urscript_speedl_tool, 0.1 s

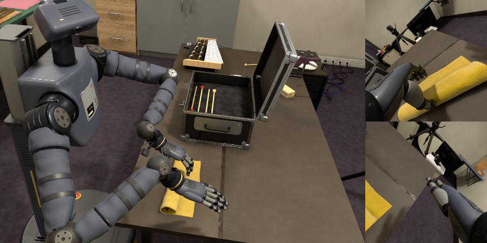R 93 843 736, 8 100 0, 100 -8 4, 29, tips 55 104 74, 27 143 97, 5 153 102, -18 145 97, -40 123 85. L 40 921 979, 17 99 -3, -97 17 16, 69, tips 15 -5 124, 21 -89 125, 4 -89 125, -12 -89 122, -28 -92 108. Base. Camera 1608, 4 57 82, 100 -6 0

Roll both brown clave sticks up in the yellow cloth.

speedl(in_tool([0.000, 0.000, 0.000, 0.00, 0.00, 0.00]), a=5) # right
rq_move(178) # right
set_thumb([0.000, 0.000, 0.000]) # right
set_index([0.000, 0.000, 0.000]) # right
set_middle([0.000, 0.000, 0.000]) # right
set_ring([0.000, 0.000, 0.000]) # right
set_little([0.000, 0.000, 0.000]) # right
speedl(in_tool([0.003, 0.036, 0.063, 0.49, -0.01, 0.00]), a=5) # left
rq_move(71) # left
set_thumb([0.000, 0.000, 0.000]) # left
set_index([0.000, 0.000, 0.000]) # left
set_middle([0.000, 0.000, 0.000]) # left
set_ring([0.000, 0.000, 0.000]) # left
set_little([0.000, 0.000, 0.000]) # left
set_base([0.000, 0.000, 0.00])
